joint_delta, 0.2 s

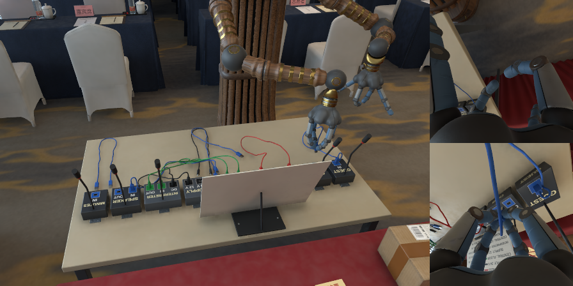R joints 8 66 -84 73 49 -92 59, 769 48 128, 20 -18 -96, 98 10 19, 6, tips 0 -13 177, 15 0 178, 1 12 177, -13 0 177. L joints 79 64 -97 121 64 -97 -19, 534 383 162, 0 0 -100, -50 87 0, 24, tips 0 22 162, 143 0 160, 0 -22 162, -144 0 160. Torso joints 385. Base. Camera 1772 -589 965, -79 15 -60, 19 98 0

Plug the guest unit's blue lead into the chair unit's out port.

R457502504420488512504494t502526482i459501467m499463470r534500475 L500500500501500500501501t500499500i504500496m500500500r497500497 B500500500
